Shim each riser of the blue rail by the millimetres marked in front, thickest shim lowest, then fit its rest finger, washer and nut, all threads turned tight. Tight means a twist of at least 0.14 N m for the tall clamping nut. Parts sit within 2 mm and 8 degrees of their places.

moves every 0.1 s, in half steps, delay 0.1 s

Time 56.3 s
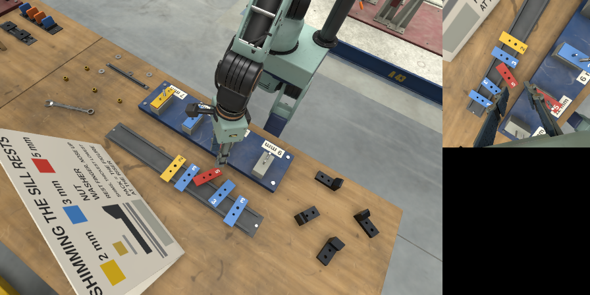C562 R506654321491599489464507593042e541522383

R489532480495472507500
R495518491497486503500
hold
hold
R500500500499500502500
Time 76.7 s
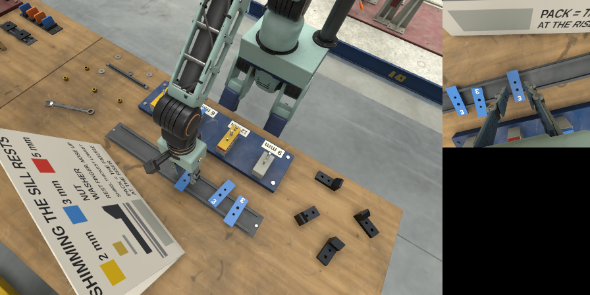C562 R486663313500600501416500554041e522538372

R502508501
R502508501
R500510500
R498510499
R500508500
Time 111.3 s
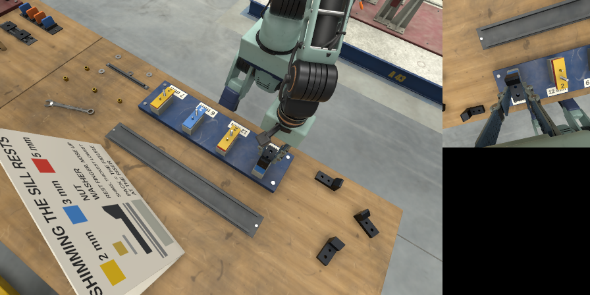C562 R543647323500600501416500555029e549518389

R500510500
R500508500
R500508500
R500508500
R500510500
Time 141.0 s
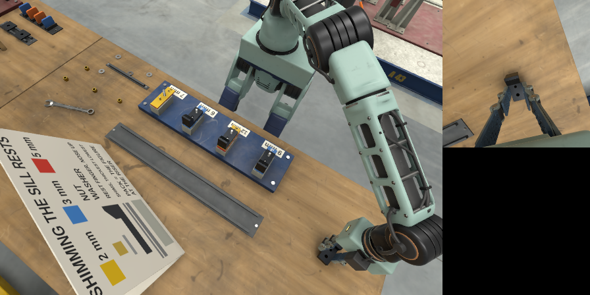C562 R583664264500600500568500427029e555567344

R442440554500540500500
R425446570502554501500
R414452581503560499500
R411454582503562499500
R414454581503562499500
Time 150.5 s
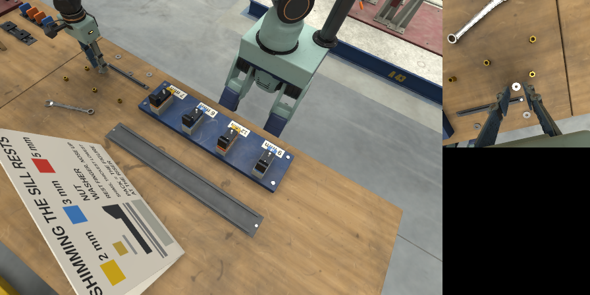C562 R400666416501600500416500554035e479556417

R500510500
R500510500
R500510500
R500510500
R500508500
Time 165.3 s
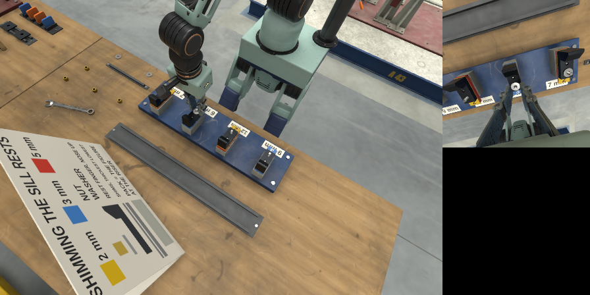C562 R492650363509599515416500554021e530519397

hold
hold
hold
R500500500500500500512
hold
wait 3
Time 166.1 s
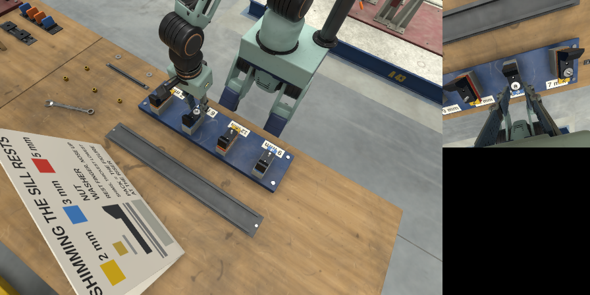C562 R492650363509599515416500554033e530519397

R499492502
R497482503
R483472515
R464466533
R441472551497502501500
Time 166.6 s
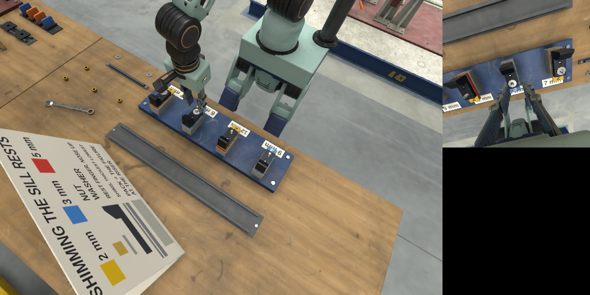C562 R488645367509599514416500554033e531517401

R424486568497502503500
R415498579497500503500
R412502580497500503500
R412506580497500503500
R411514582497500503500
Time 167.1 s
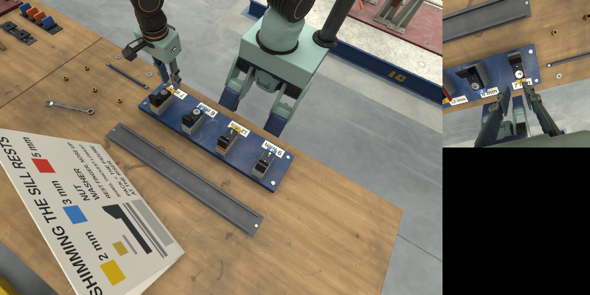C562 R465644387508599510416501555033e523518407

R415522579496500505500
R412526580496500505500
R413528578496500505500
R413530578496500505500
R415528579496500505500
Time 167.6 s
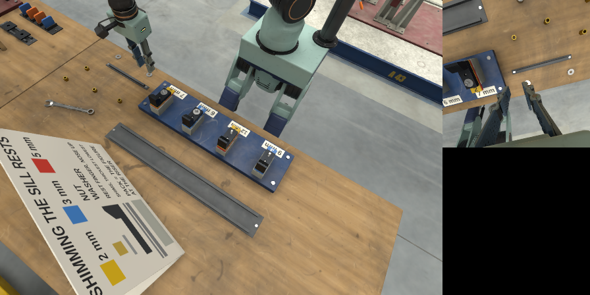C562 R442651409505600506416501555033e507526412

R415528579496500505500
R412530580496500505500
R413530578496500505500
R419530572498500506500
R430532564498500506500
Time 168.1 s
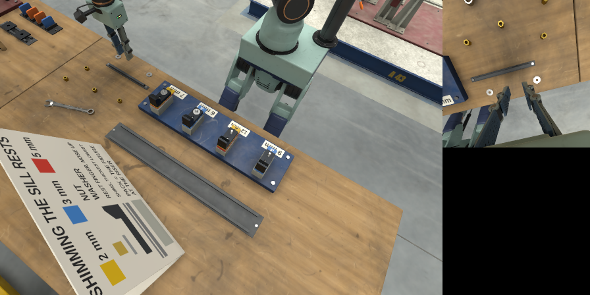C562 R419659430503600502416502555033e490539422

R448530545
R469524526498500504500
R488514508
R496506500
hold
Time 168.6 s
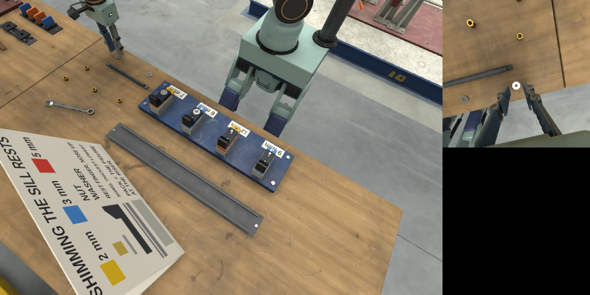C562 R411664437501600500416501555033e484546427

hold
hold
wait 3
R500502500
R500506500
R502508501
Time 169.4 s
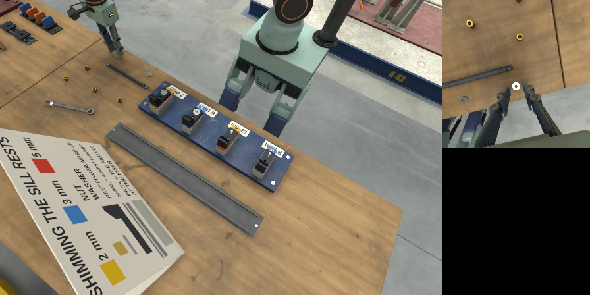C562 R411665437501600501416501555033e484546427

R502510501
R500510500
R500510500
R500510500
R500512500
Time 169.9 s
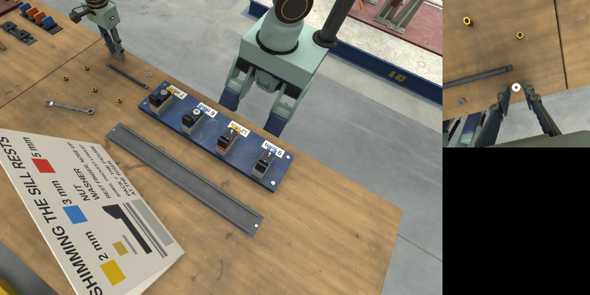C562 R412668437501600500416501555033e483547427

R500510500
R500510500
hold
R500504500
R500504500500500500490
R500504500502500501490
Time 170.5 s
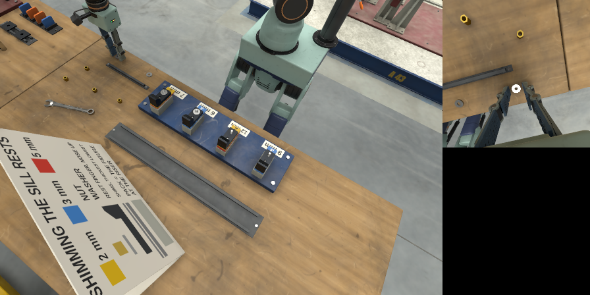C562 R412669437501600500416500555033e483548427

R500504500502500501490
R500504500500500500500
hold
hold
hold
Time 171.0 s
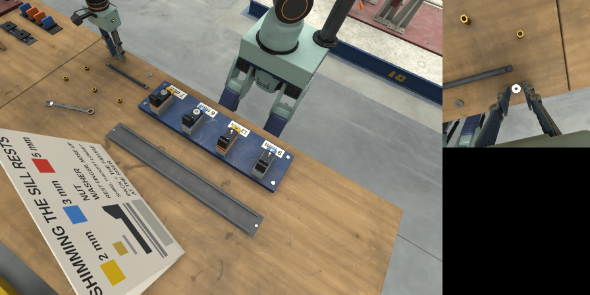C562 R412669436501600500416500555026e483548427

R499504502500500500492
hold
hold
hold
hold
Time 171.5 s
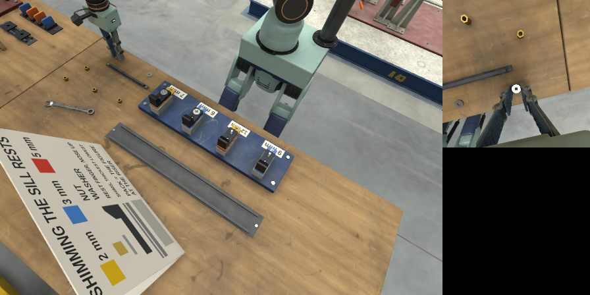C562 R412669436501600500416500555021e483548427

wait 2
R499494502
R502482501
R511462489
R525448478
R548448459
R568456442
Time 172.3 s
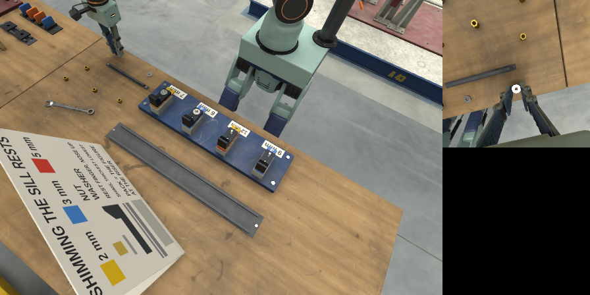C562 R415661434500600501416500555021e490539424

R582464430
R587470424
R590472421
R588472424
R588472424
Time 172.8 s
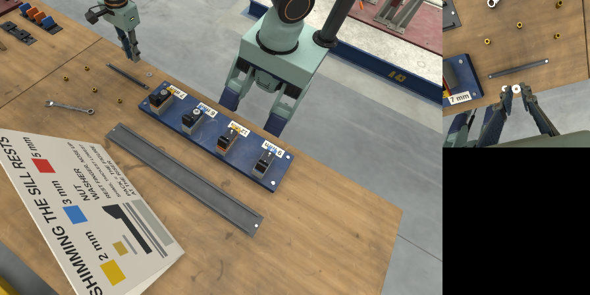C562 R438651414499600501416499555021e509524416

R589472423
R589472423
R589474423
R589478423
R589482423
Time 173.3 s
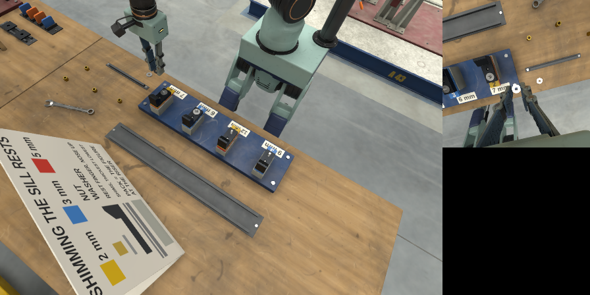C562 R462644393500600501416499555021e528515413

R589488423
R589494423
R592498422
R592500422
R593500420
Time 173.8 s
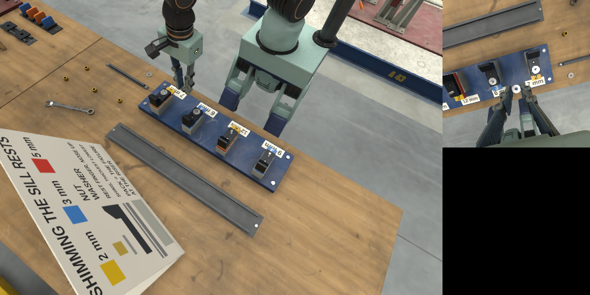C562 R486641372500600501416499555021e539512412

R589500423
R592500422
R589502423
R578506433
R563512444
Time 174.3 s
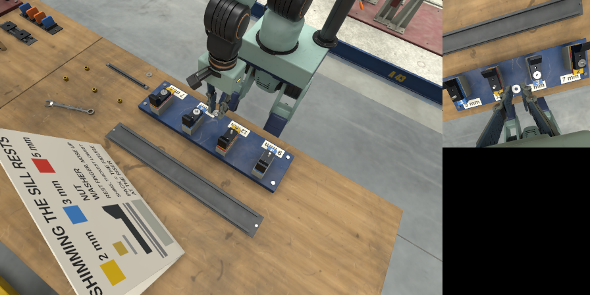C562 R511642351499600502416499555021e544513407

R540516463
R519516482
R507510494
hold
hold
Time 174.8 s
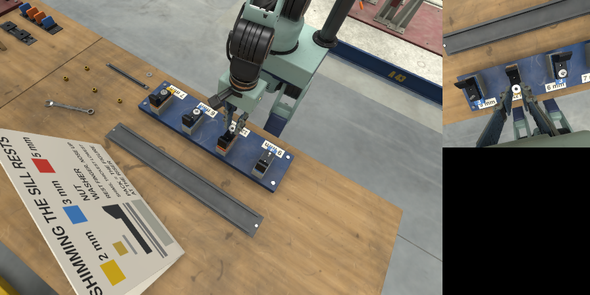C562 R519645344500600501416500555021e543514403

hold
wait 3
R500502500
R500506500
R500510500501500498500
R500510500
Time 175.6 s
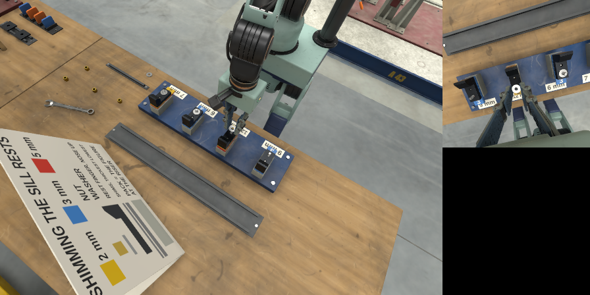C562 R519646344501600501416500555021e543514402

R498510499
R500510500
R500510500
R500510500
R500510500
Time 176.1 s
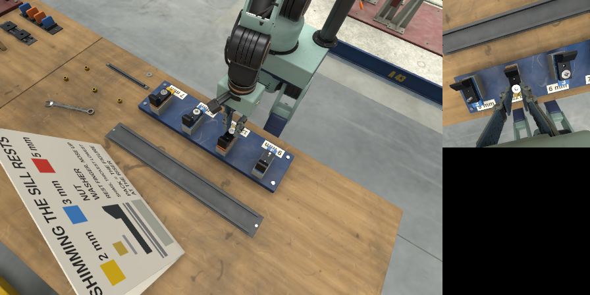C562 R518649344501600501416500555021e542515400

R500510500
R500508500
R500508500
R500506500
hold
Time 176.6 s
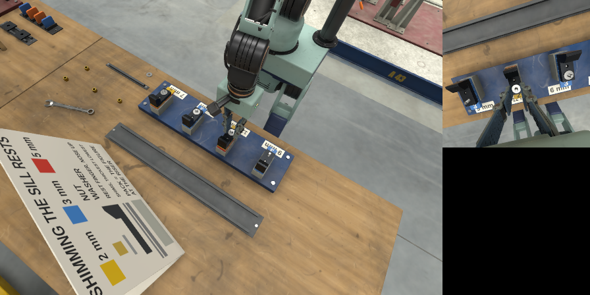C562 R518651344501600501416500555021e541515399

hold
R500500500
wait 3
R500500500500500500512
hold
hold
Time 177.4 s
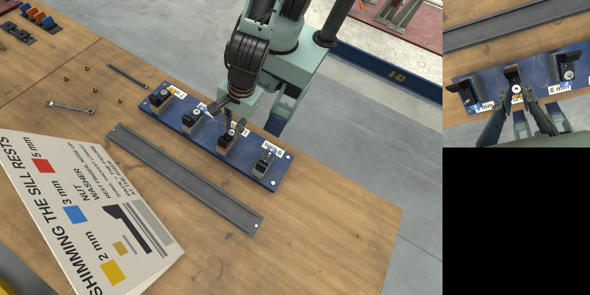C562 R518651344501600501416500555032e541515399

hold
R500496500
R499486502
R492474508
R478464521
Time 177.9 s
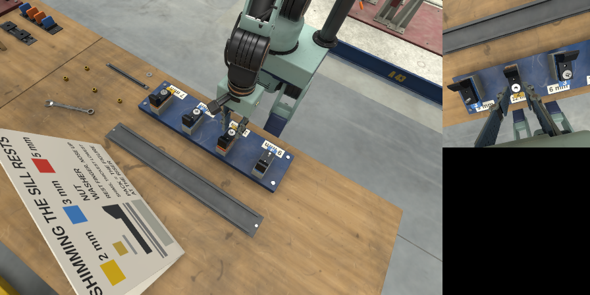C562 R517647346501600501416500555033e542514401

R459464539
R438478559
R424492572
R415498579502500501500
R416502582
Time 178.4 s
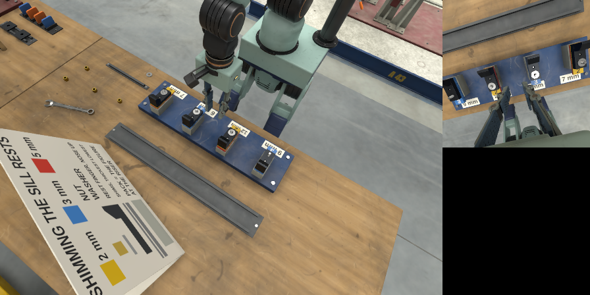C562 R501642361501600501416501555033e542512410

R413504583
R413506583
R414508581
R414512581
R416514580
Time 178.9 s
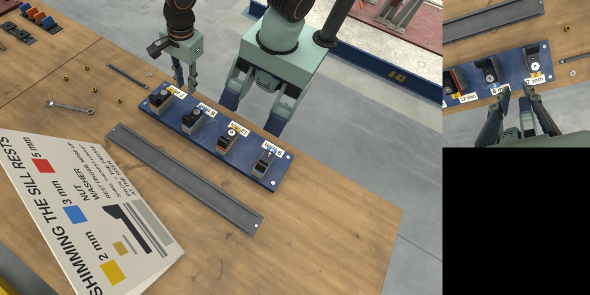C562 R478644383502600501416501554033e534513413

R416520580
R417530578
R421538575
R421544573499500502500
R425548570
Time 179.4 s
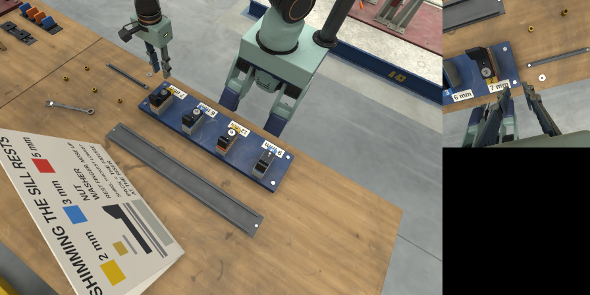C562 R456653404502600501416501554033e516520414

R434550563
R449544548
R468534530
R484520513
R497508503
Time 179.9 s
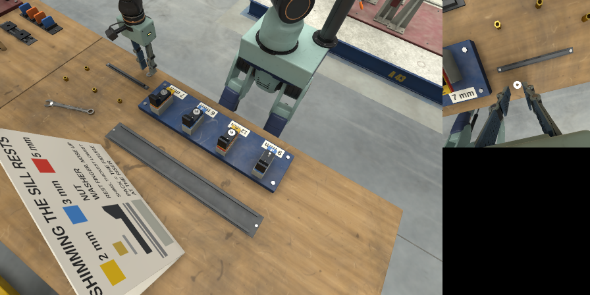C562 R444664416502600500416501554033e503528417

R500502500
R500500500
hold
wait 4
R500502500
R500504500
